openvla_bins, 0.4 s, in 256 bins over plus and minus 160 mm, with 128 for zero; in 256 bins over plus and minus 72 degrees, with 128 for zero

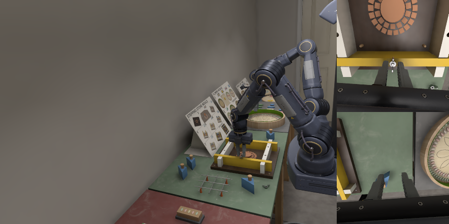R 583 -23 1619, 13 94 30, 48 -33 81, 36. L 385 222 1288, 13 94 30, 82 7 -57, 18. Base. Camera 1564, -13 -94 -30

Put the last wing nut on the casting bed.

128 128 128 128 128 128 83 127 117 123 128 127 128 43 128 128 128
